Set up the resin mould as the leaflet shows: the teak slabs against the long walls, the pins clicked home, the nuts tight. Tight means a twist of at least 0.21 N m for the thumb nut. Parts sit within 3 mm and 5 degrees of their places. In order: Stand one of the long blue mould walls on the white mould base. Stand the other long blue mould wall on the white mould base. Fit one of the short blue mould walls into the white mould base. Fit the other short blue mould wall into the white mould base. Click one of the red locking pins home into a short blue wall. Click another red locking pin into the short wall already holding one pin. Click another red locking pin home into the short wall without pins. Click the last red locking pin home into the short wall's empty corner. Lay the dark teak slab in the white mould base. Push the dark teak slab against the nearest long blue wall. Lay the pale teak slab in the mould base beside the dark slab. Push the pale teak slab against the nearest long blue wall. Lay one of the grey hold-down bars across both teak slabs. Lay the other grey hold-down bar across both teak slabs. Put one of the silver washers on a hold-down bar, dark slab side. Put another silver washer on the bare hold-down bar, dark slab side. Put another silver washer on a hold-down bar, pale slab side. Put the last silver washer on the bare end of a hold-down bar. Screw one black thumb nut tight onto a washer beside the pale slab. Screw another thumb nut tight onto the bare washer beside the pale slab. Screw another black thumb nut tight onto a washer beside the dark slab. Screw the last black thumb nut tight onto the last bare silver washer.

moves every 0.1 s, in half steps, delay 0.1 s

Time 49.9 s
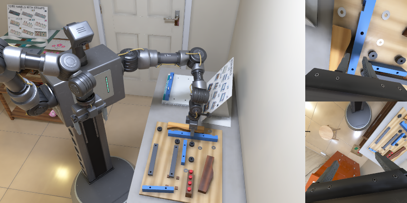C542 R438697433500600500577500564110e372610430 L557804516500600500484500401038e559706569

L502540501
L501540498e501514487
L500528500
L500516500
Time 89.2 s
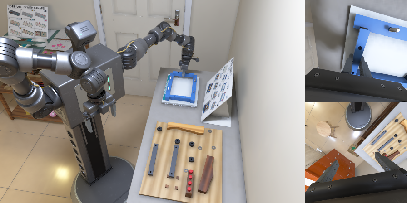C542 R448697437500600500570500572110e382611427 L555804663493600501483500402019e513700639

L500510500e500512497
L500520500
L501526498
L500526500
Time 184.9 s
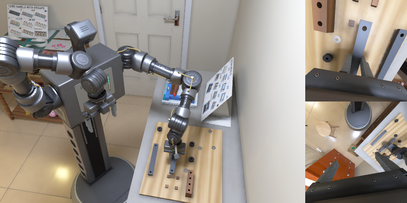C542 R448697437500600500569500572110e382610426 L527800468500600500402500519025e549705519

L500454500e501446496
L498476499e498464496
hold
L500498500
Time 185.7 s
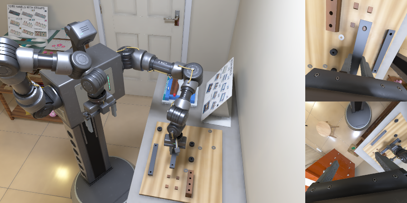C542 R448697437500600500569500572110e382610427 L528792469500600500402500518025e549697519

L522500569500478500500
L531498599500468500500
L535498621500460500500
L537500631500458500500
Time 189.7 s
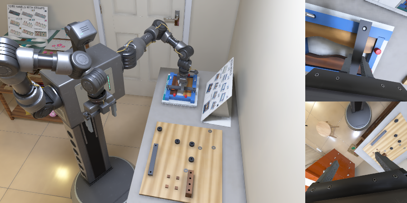C542 R448697437500600500569500572110e382610427 L549800616500600500482500402025e506699643

L500500500
L500506500
L500514500
L500518500
L500520500
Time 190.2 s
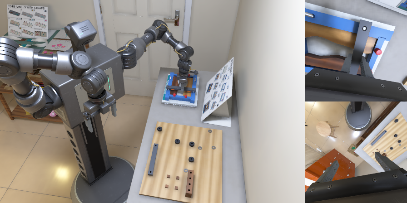C542 R448697438500600500569500572110e382610427 L550802616500600500482500402025e507699643

L500516500
L500510500
L500506500
hold
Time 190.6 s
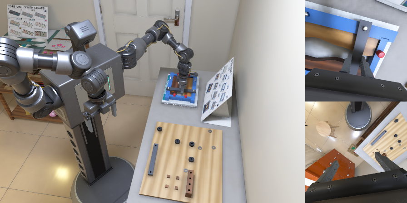C542 R448697437500600500569500572110e382610427 L550805616500600500482500402025e508700642

hold
hold
L498500499500500500510
hold
hold
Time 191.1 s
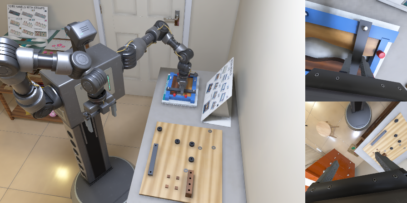C542 R448697437500600500569500572110e382610427 L550806616500600500482500402035e508700642

hold
L500492500
L500482500e486504507
L501464496500502500500
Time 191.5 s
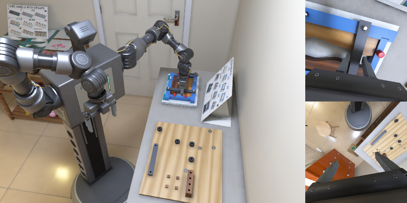C542 R448697437500600500569500572110e382610426 L550804616500600500482500402035e507700643

L501448487500504500500
L502448464500510500511
L507462429500518500500
L509480396500526500500
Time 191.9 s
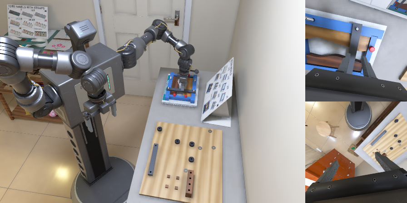C542 R448697438500600500569500572110e383610426 L550794608501600500475500403036e508698642

L507494373500534500500
L504500362500538500500
L498500363500538503500
L491498362499538502500
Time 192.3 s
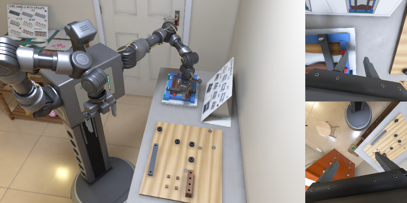C542 R448697437500600500569500572110e383610426 L551794581500600501451501413046e527698629

L485498365500538500500
L477500368500538500500
L473500370500538500500e579504386
L467500373499536502500e568502379
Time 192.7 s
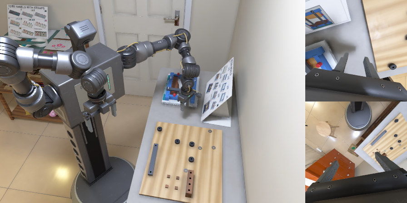C542 R448697437500600500569500572110e383610426 L547794553500600501429501429046e544700607

L463498372499538502500e561502370
L455498378500538500500e550502363
L449500379500538500500e542500358
L445500380499538502500
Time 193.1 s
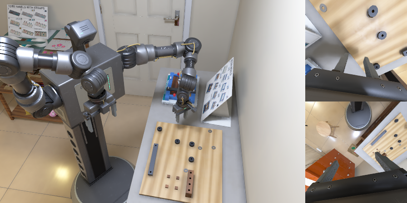C542 R448697437500600500569500572110e383610426 L537794524500600501411500455046e556700578

L440500384499538502500e514500350
L434498384500538500500e503488341
L429498387498538499500e491486343
L423498390498536499500
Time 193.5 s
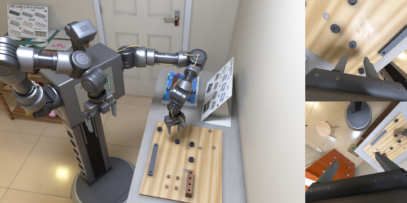C542 R448697437500600500569500572110e382610426 L525794503500600500403501477046e557698546

L415500391499538502500
L411506395499538502500
L410518403500536500500
L419534416500530500500
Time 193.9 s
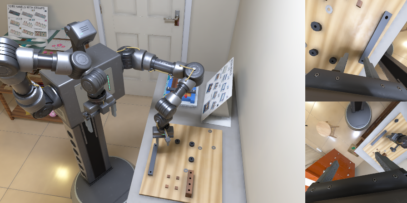C542 R448697437500600500569500572110e382610427 L505796478500600501400500507046e548701517

L438550438500522500500
L462548464499514502500e466534454
L483534486
L498516499
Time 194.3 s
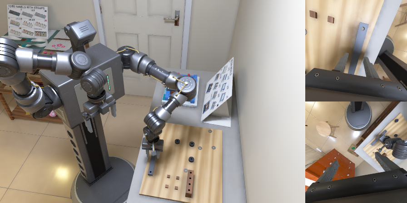C542 R448697437500600500569500572110e382610426 L498804471500600501401500516046e540708505

L502506501
L502500501498500499500
L500500500
hold
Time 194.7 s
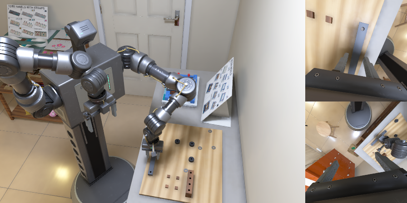C542 R448697437500600500569500572110e382610426 L498805472500600500401500516046e540709505

L500510500500500500494
L502526501
L502538501
L500538500
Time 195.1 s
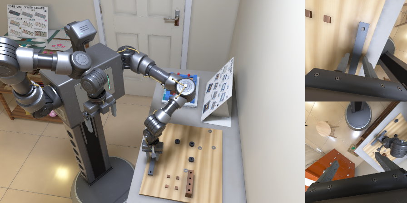C542 R448697437500600500569500572110e382610426 L498810472500600500401500516040e540712505

L498526499
hold
L500502500
L500500500500500500474
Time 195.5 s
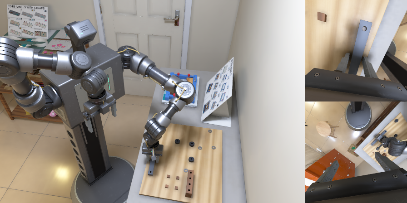C542 R448697437500600500569500572110e382610426 L498813471500600500401500516040e539715505

hold
hold
hold
hold
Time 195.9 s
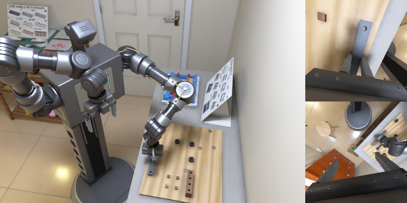C542 R448697437500600500569500572110e382610426 L498813471500600500401500516026e539715505

hold
L500498500
L500486500
L500470500
L500446500
L499426502
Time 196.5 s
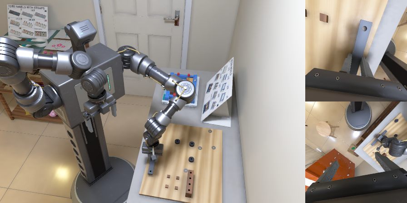C542 R448697437500600500569500572110e382610426 L498807471500600500401500516025e540711505

L500420500e507428495
L500430500e501418490
L500454500e498442493
L500476500e500470497
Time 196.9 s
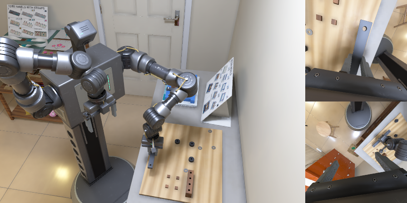C542 R448697437500600500569500572110e382610427 L498794471500600500401501516025e541697504

L500492500e503492500
hold
hold
hold
